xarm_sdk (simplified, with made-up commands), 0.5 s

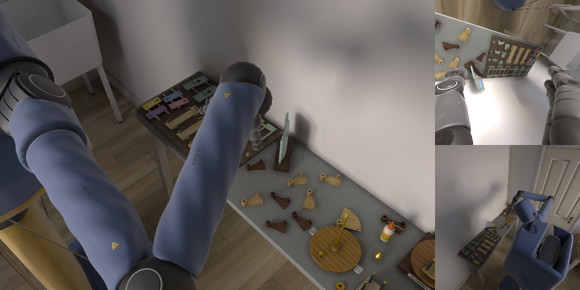R 511 -399 1198, 12 54 -83, -37 80 46, 152, tips 0 -92 177, 15 90 178, -15 90 178. Base. Camera 58 -1063 2033, 34 56 -75, 82 -57 -5
arm.set_servo_cartesian([510.6, -398.8, 1198.0, 150.8, 17.6, -164.5])
arm.set_gripper_position(850)
arm.move_thumb(0.0, -91.8, 176.7)
arm.move_index(15.2, 90.2, 178.2)
arm.move_middle(-15.2, 90.2, 178.2)
base.move(0.0, 0.0, 0.0)

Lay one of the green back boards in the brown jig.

arm.set_servo_cartesian([537.9, -367.6, 1169.2, 146.5, 15.2, -168.0])
base.move(0.0, -0.2, 0.0)
